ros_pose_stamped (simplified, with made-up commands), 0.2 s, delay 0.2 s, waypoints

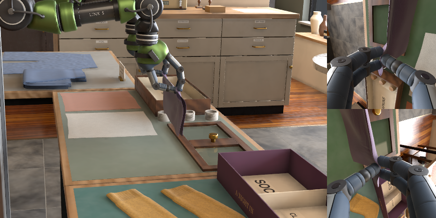R 425 -254 205, 62 -5 -78, 78 -6 62, 0, tips 0 -11 143, 12 2 145, -12 2 145. L 429 -39 204, 62 -5 -78, -78 6 -62, 0, tips 0 8 143, 12 -6 145, -12 -5 144. Base. Camera 67 -1674 545, 21 94 -27, 98 -21 2
right_pose: {position: {x: 0.4251, y: -0.2539, z: 0.2046}, orientation: {x: 0.693, y: 0.641, z: 0.222, w: 0.244}}
right_gripper: {position: 0.0000}
right_thumb: {thumb_x: 0.0000, thumb_y: -0.0110, thumb_z: 0.1431}
right_index: {index_x: 0.0115, index_y: 0.0019, index_z: 0.1446}
right_middle: {middle_x: -0.0115, middle_y: 0.0019, middle_z: 0.1448}
left_pose: {position: {x: 0.4286, y: -0.0392, z: 0.2044}, orientation: {x: -0.641, y: 0.694, z: -0.242, w: 0.221}}
left_gripper: {position: 0.0000}
left_thumb: {thumb_x: 0.0000, thumb_y: 0.0081, thumb_z: 0.1425}
left_index: {index_x: 0.0115, index_y: -0.0056, index_z: 0.1448}
left_middle: {middle_x: -0.0115, middle_y: -0.0054, middle_z: 0.1444}
base: {forward: 0.0000, left: 0.0000, turn_left: 0.000}

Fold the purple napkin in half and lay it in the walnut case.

right_pose: {position: {x: 0.5029, y: -0.1788, z: 0.2146}, orientation: {x: 0.689, y: 0.629, z: 0.244, w: 0.263}}
right_thumb: {thumb_x: 0.0000, thumb_y: -0.0026, thumb_z: 0.1397}
right_index: {index_x: 0.0115, index_y: -0.0034, index_z: 0.1415}
right_middle: {middle_x: -0.0115, middle_y: -0.0057, middle_z: 0.1414}
left_pose: {position: {x: 0.5162, y: 0.0338, z: 0.2144}, orientation: {x: -0.627, y: 0.693, z: -0.263, w: 0.242}}
left_thumb: {thumb_x: 0.0000, thumb_y: 0.0001, thumb_z: 0.1391}
left_index: {index_x: 0.0115, index_y: 0.0008, index_z: 0.1422}
left_middle: {middle_x: -0.0115, middle_y: 0.0011, middle_z: 0.1414}
base: {forward: 0.0006, left: 0.0001, turn_left: 0.001}
